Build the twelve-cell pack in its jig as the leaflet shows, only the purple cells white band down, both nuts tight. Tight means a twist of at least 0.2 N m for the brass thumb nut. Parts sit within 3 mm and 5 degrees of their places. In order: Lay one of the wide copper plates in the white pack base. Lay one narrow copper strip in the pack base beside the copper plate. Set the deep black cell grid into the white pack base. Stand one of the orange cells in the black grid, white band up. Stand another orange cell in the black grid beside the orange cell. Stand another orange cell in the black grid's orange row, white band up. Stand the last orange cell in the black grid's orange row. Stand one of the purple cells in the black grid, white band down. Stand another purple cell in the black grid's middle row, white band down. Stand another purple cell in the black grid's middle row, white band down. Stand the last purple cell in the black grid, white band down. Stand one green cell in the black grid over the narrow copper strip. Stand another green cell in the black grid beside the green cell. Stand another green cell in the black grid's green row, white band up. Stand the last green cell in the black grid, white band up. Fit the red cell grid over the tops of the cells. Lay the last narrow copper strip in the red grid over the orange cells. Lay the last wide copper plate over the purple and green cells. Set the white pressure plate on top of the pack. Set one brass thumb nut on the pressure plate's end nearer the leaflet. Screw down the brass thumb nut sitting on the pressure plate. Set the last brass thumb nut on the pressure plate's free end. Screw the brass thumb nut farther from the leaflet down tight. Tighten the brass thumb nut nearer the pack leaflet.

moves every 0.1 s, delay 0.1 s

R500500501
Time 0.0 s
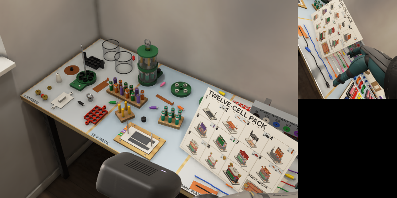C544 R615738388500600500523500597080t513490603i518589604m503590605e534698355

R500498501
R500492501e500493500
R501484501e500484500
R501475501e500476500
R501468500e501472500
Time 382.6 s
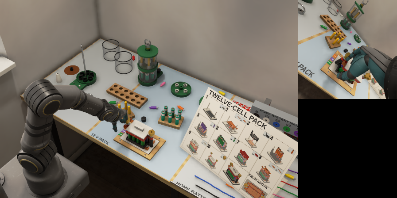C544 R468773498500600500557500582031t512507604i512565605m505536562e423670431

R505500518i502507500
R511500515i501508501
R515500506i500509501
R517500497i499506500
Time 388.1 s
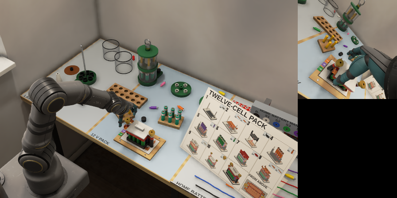C544 R476768503500600500557500582080t513490603i520589604m505582606e425671434

hold
hold
R501495501500496500500t500510501i500492501m500493500
R501491502500491500500t500515501i500487501m500487500e502500492
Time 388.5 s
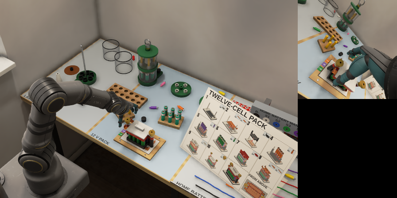C544 R476768503500600500557500582080t513490603i520589604m505589605e425671434

R501491502500484500500t500516501i500486501m500487500e511503486
R500494502500479500500t500513500i500488500m500487500
R501498502500476500500t500514500i500488500m500488500
R501500502500474500500t500506500i500489500m500488500
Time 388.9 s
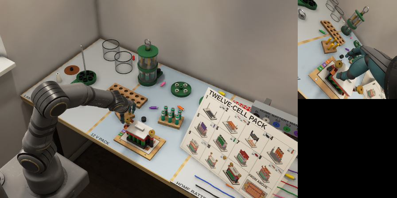C544 R476766503500600499542500591052t513508604i520572605m505573605e428671431

R501501502500474500500t500505500i500495500m500495500
R500502502500474500500t500503500i500495500m500495500
R500502502500474500500
R500502501500474500500t500499500i500499500m501500500
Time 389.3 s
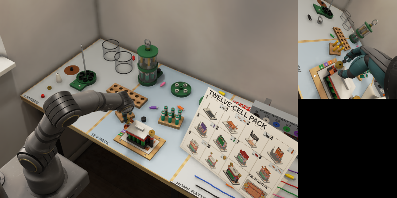C544 R476766504500600499515501599037t513514604i520563605m505564605e437675425

R501502501500474501500t500504500i500497500m500498500
R501502502500474501500t500501500i500499500m500499500
R500502502500474501500t500502500i500498500
R500502502500474500500i500501500
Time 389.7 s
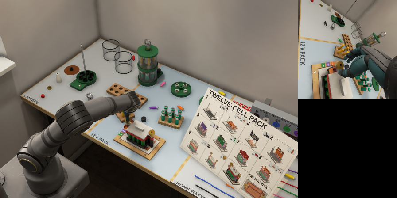C544 R476767504500600499487501599032t513516604i520561605m505562605e445681422

R500502501500475500500
R500502502500474500500i500501500
R500502502500474500500
R500502502500474500500
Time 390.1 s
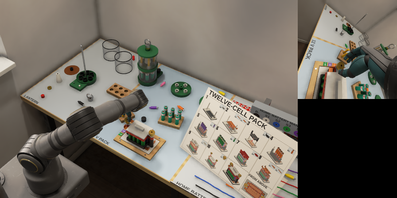C544 R476767505500600499460501592033t513517604i520562605m505562605e452687421

R500502501500475500500
R500502501500475500500
R500501502500474500500
R501502502500474500500
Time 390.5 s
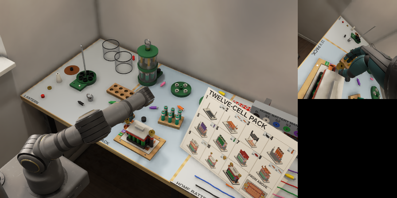C544 R476768505501600500436501577033t513517604i520562605m505562605e457693424

R500502502500474500500
R500502502500474501500
R500502502500474500500
R500503502500476500500
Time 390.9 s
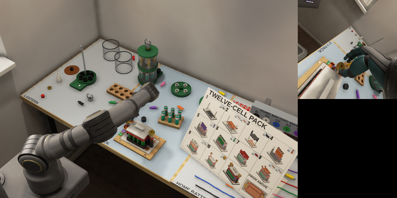C544 R476769506500600500417500556033t513517604i520562605m505562605e461698429

R500503501499483500500
R500502501499490500500
hold
hold
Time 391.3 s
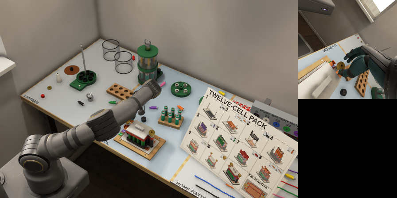C544 R476770506500600500408500539033t513517604i520562605m505562605e463702434

hold
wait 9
R500504499501500500500
R499508499
R500512499
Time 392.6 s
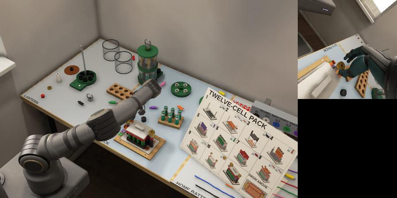C544 R476770506500600500408500539033t513517604i520562605m505562605e463703434

R500512499
R500509500
hold
R500502500
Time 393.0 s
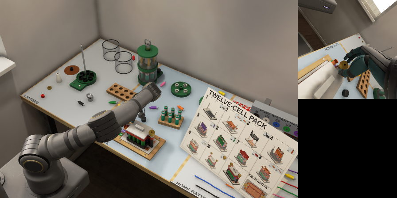C544 R476774506500600500408500539033t513517604i520562605m505562605e464704434

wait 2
Rt500503500i500497500m500498500
Rt500505500i500494500m500495500
hold
Rt500504500i500494500m500495500
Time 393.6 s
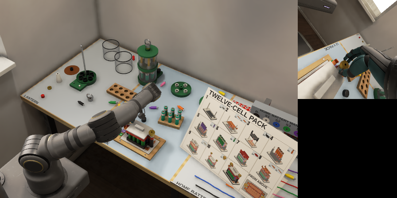C544 R476774506500600500408500539028t513519604i520559606m505560605e464704434

Rt500504500i500494500m500495500
Rt500499500i500494500
Ri500499499
Rt500511497i499494498m500496498
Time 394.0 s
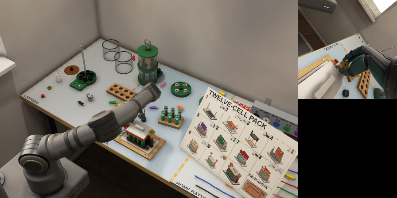C544 R476774506500600500408500539021t513520605i521554606m505555605e464704434

Rt502523493i498489496m500492496
Rt503530488i497484494m499487494
Rt503528489
R500499500500501500500i497483494m500487494
R500499501500507500500
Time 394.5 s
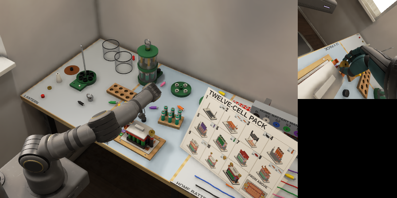C544 R476774506500600500408500539017t513524604i521553605m504553604e464704434

R501499501500514500500
R501499501500521500500
R501499500500526500500
R500500500500529500500
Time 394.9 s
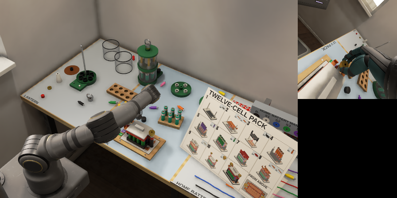C544 R476774506500600500414500552017t512523604i522552605m506553604e463702432

R500500500500531500500t503521493i497488496m499491497e490484480
R500500500500531500500t503520493i497489496
R500500500500530501500
R501500500500522501500t504520493
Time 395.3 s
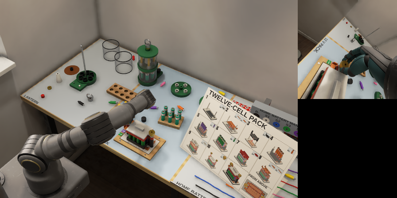C544 R476774506500600500436500577017t512523604i521552605m506554605e460697426

hold
R501500500500505500500
hold
hold
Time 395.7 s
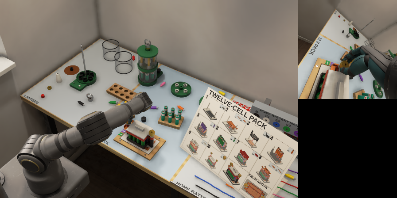C544 R476774506500600500448500586017t512523604i521553605m506554605e458694424

hold
R500499500500507500500
R500499500500514500500t505520494
R500499500500522500500
R500500500500526500500
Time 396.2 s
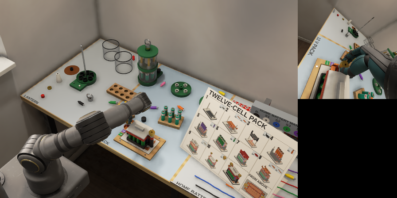C544 R476774506500600500453500588017t512523604i521553605m506554605e457693423

R500500500500529500500
R500500500500531500500
R500500500500531500500
R501500500500530500500
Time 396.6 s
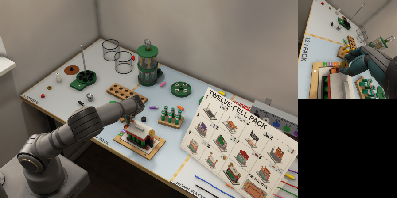C544 R476774506500600500485500599018t513523605i521552605m506554605e450685423

R501500500500522500500
Rt505521493m499491496
hold
hold
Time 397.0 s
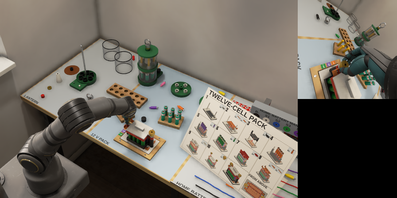C544 R476774506500600500508500600017t513523604i521553605m505553605e446681425

Rt505522492i497487496
Rt505525491i497486495m500490496
R500499500500504500500t505529488i496484494m500488495
R500499500500510500500m499488494
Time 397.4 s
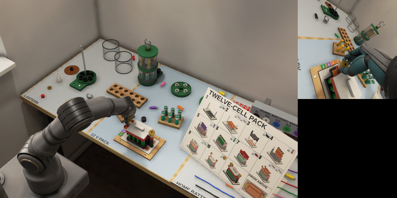C544 R476774506500600500508500600017t514523604i521553606m505553605e445681425

R500500500500518500500
R500500500500524500500t505528488i497483493
R500500500500528500500
R500500500500530500500
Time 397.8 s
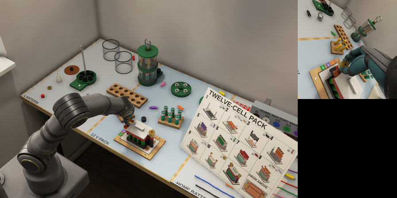C544 R476774506500600500523500597017t514523604i520553606m504553604e442678428

R500500500500529500500
R500500500500527499500
R501500500500525499500
R501499500500519499500
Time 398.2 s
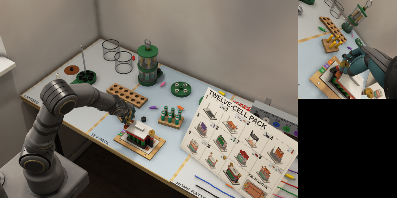C544 R476774506499600500552500585016t514524604i521553606m504553604e431673437

Rt503528488m501489495
hold
hold
hold
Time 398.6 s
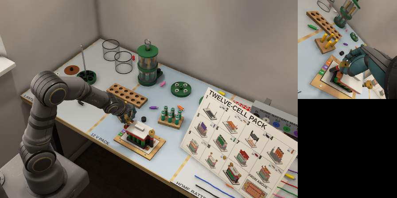C544 R476774506500600500565500576017t513523604i521553605m504553604e424672443

hold
R500500500500506501500
R501500500500511501500
R500500500500516500500
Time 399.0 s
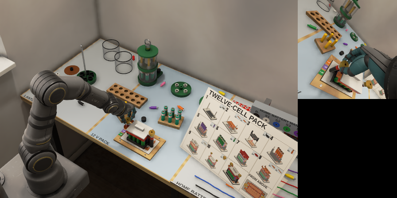C544 R476774506500600500566500575017t513523604i521553605m505553604e424672444

R501500500500518500500
R501500500500520500500
R501500500499522500500e464508531
R501500500499525499500
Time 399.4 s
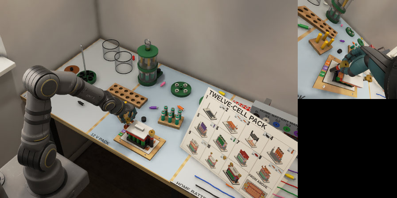C544 R476774506499600500578501562017t511524604i521553605m505554605e416672451

R501500499499528499500
R501499500500531499500
R501499500500526499500
R501499500500518499500
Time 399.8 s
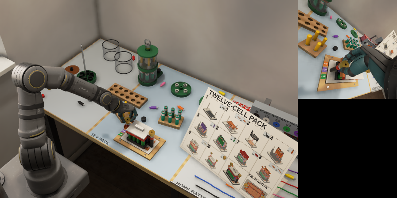C544 R476774506499600500593501538017t511524604i521553605m505554605e403676462

hold
Rt508528488m500487495
hold
hold
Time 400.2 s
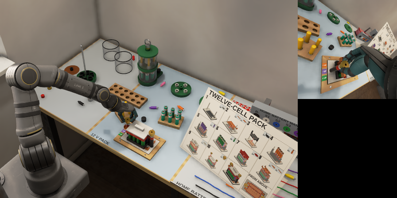C544 R476774506500600500597500523017t511524604i521552605m505554605e397680467

hold
hold
hold
R502499499
hold
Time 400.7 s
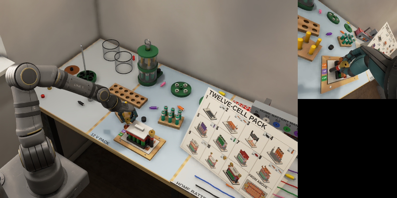C544 R476774506500600500597500523017t512524604i521553605m506554605e397680467

hold
hold
R501500499500507500500
R501500500500514500500
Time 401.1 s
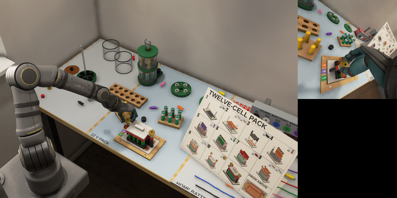C544 R476774506500600500598500522017t513523604i521553605m506553605e396680467

R501499500500522500500
R501499500500526500500
R501499500500529500500
R501500500500529500500
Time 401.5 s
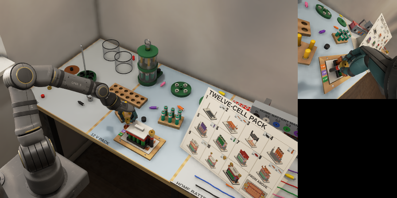C544 R476774506500600500600500501017t513523604i521552605m506553605e391685472

R501500500500522500500
hold
hold
Rt508528488
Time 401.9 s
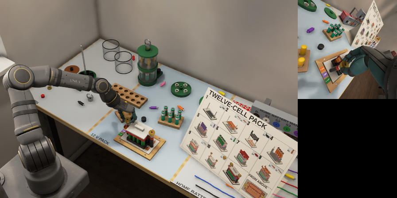C544 R476774506500600500598500478017t512523604i521552605m506554605e387693478

hold
hold
Rt504515495i498491497m499494497
Rt499500500i500499500m500500501
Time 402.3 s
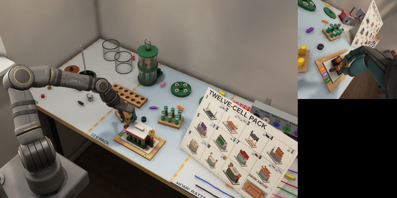C544 R476774506500600500598500478018t513523604i521553605m505554605e387693478

Rt499499500i500501500m500501500
Rt500499500i500502500m500502500
Rt501499500i500502500m500502500
Rt501498500i500503500m500503500
Rt501494500i499508500m500507500
Rt501496500i499507500m500505500
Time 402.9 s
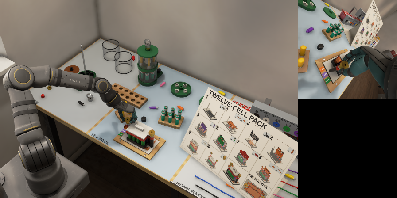C544 R476774506500600500598500478024t512520605i521556606m506557605e387693478

Rt500498500i499504500
hold
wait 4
R501499499500496500500
R500499499500490500500
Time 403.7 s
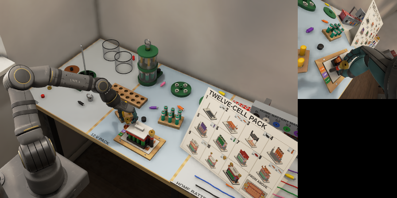C544 R476774506500600500598500478032t513517605i520562606m506561605e387693478

R500499499500477500500
R500500499500461500500
R501501499500452500500
R501500499500454500500
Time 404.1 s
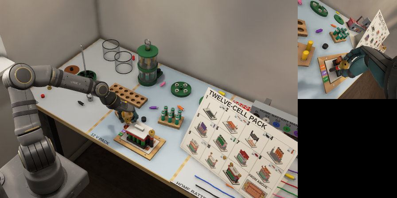C544 R476774506499600500599501511032t512517605i520562606m506561605e393683470

R500499500501460500500
R500499501501465500500
R500498501501469500500
R501497501501473500500
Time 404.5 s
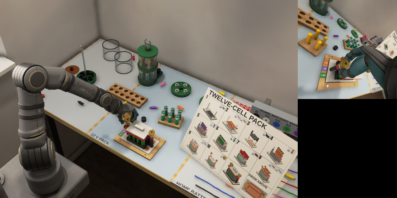C544 R476775505499600499588501547032t512517605i520562606m506561605e405675460

R500497501501477499500
R500497501500480500500i501499499
R499497502500481500500
R499498502500481500500
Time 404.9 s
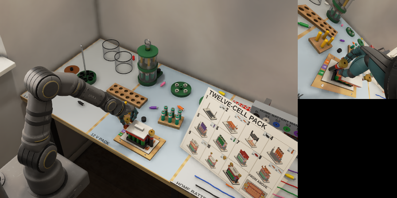C544 R476774505500600500574500568032t512517605i520562605m506561605e418672449

R500499501501481500500
R500499501501480501500e529504473
R500499501501475501500
R500499502501469501500
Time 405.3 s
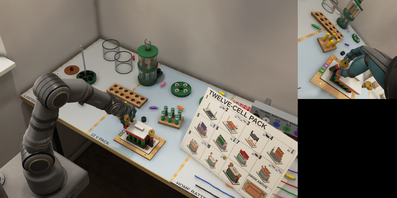C544 R476774505500600499558501581032t512517605i520561605m506561605e427672440

R501498501501463500500
R502497501501455500500e543523465
R502497501501446500500
R502498500501439500500
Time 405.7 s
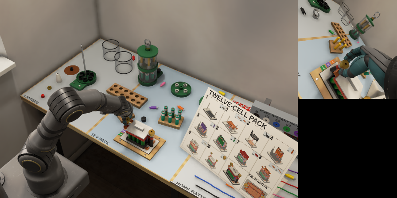C544 R476774506500600499521501598032t512517605i520561605m506561605e439676430

R502499499501437500500
R502500498501451500500
R501501499500470500500
hold
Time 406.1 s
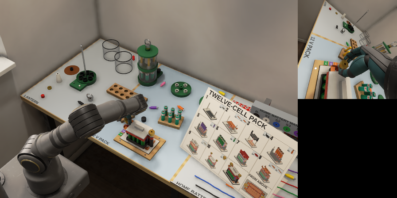C544 R477773506500600500460500592032t512517605i520561605m506561605e453688425

hold
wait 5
R499500500
hold
hold
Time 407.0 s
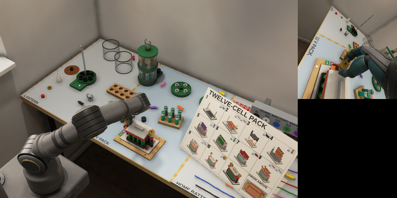C544 R476774506500600500454500589032t512517605i520561605m506561605e455690425

hold
Rt500502500m500498500
Rt500505500i500496501m500495500
Rt500505500m500495500
Rt500505500i500496500m500495500
Rt500505500i500494500m500500499
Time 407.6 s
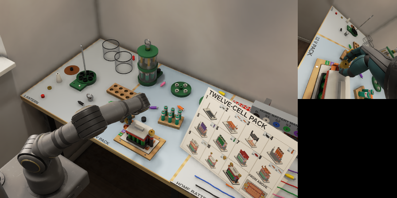C544 R476774506500600500454500589026t513520605i520559606m506558606e455690425

Rt500504500i500494500
Rt500502500i500499500
Rt501508497i499496498m500493498
R501500500t502519493i498490496m499488497
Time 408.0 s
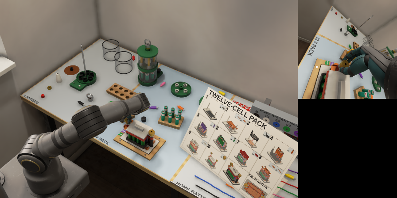C544 R476774506500600500454500589021t513523605i521556606m506559605e454690425

Rt502520493i498488496
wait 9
Rt501520493m500490496
Rt501523491i498487496m500488495
R501499500500505500500t502524490
R501499500500512500500
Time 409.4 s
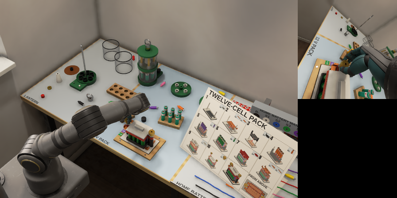C544 R476774506500600500454500589018t513525604i521555605m505556605e455690425

R501499501500520500500
R501499501500526501500t502525489i497485495m500486494
R501499501500529500500t502523491i497487496m500488495
R501499500500531500500t504526489i497486495m500486494
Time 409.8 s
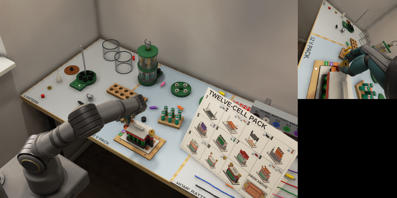C544 R476774506500600500473500596017t511525604i521554605m505556605e450685425

R502499500500531500500
R502499500501531500500t507526489m499486494
R502499500501524500500t509526489
hold
